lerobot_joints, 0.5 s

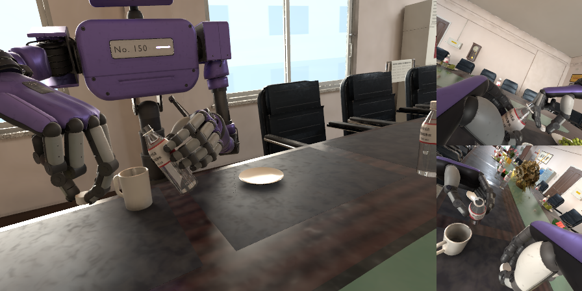R joints 76 47 -65 95 88 -66 -17, 812 -265 135, 0 0 -100, 50 87 0, 20, tips 26 56 217, 41 101 219, 11 105 219, -18 75 99, -39 73 89. L joints 6 5 -34 124 -15 -35 79, 694 -69 147, 48 -82 -32, -86 -36 -36, 53, tips 27 -42 217, 36 -120 219, 7 -121 219, -22 -121 213, -48 -119 191. Torso joints 381. Camera 1380 -196 334, -89 36 -26, 40 91 -9
{"right_j1.pos": 76.5, "right_j2.pos": 47.2, "right_j3.pos": -65.3, "right_j4.pos": 95.1, "right_j5.pos": 88.2, "right_j6.pos": -65.8, "right_j7.pos": -17.2, "right_grip.pos": 12, "right_thumb_x.pos": 26.2, "right_thumb_y.pos": 56.3, "right_thumb_z.pos": 217.4, "right_index_x.pos": 41.4, "right_index_y.pos": 100.9, "right_index_z.pos": 219.1, "right_middle_x.pos": 10.6, "right_middle_y.pos": 104.9, "right_middle_z.pos": 219.1, "right_ring_x.pos": -17.8, "right_ring_y.pos": 74.5, "right_ring_z.pos": 98.6, "right_little_x.pos": -38.6, "right_little_y.pos": 72.9, "right_little_z.pos": 89.5, "left_j1.pos": 6.4, "left_j2.pos": 5.5, "left_j3.pos": -34.4, "left_j4.pos": 123.6, "left_j5.pos": -14.6, "left_j6.pos": -34.8, "left_j7.pos": 78.8, "left_grip.pos": 31, "left_thumb_x.pos": 26.9, "left_thumb_y.pos": -41.6, "left_thumb_z.pos": 217.3, "left_index_x.pos": 36.4, "left_index_y.pos": -120.2, "left_index_z.pos": 219.2, "left_middle_x.pos": 6.9, "left_middle_y.pos": -120.6, "left_middle_z.pos": 219.0, "left_ring_x.pos": -22.1, "left_ring_y.pos": -120.6, "left_ring_z.pos": 213.1, "left_little_x.pos": -47.8, "left_little_y.pos": -118.8, "left_little_z.pos": 191.2, "t1.pos": 381.1}

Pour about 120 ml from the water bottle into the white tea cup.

{"right_j1.pos": 76.5, "right_j2.pos": 47.2, "right_j3.pos": -65.3, "right_j4.pos": 95.2, "right_j5.pos": 88.2, "right_j6.pos": -65.8, "right_j7.pos": -17.2, "right_grip.pos": 3, "right_thumb_x.pos": 28.2, "right_thumb_y.pos": 84.3, "right_thumb_z.pos": 208.4, "right_index_x.pos": 38.4, "right_index_y.pos": 87.7, "right_index_z.pos": 214.1, "right_middle_x.pos": 10.6, "right_middle_y.pos": 89.9, "right_middle_z.pos": 212.1, "right_ring_x.pos": -18.1, "right_ring_y.pos": 75.1, "right_ring_z.pos": 98.3, "right_little_x.pos": -37.5, "right_little_y.pos": 72.1, "right_little_z.pos": 90.1, "left_j1.pos": 7.7, "left_j2.pos": 7.0, "left_j3.pos": -35.8, "left_j4.pos": 124.1, "left_j5.pos": -15.9, "left_j6.pos": -35.9, "left_j7.pos": 76.1, "left_grip.pos": 23, "left_thumb_x.pos": 28.6, "left_thumb_y.pos": -70.9, "left_thumb_z.pos": 210.2, "left_index_x.pos": 35.8, "left_index_y.pos": -105.2, "left_index_z.pos": 216.0, "left_middle_x.pos": 6.9, "left_middle_y.pos": -113.7, "left_middle_z.pos": 216.7, "left_ring_x.pos": -21.6, "left_ring_y.pos": -117.8, "left_ring_z.pos": 212.8, "left_little_x.pos": -47.8, "left_little_y.pos": -118.6, "left_little_z.pos": 191.2, "t1.pos": 381.3}
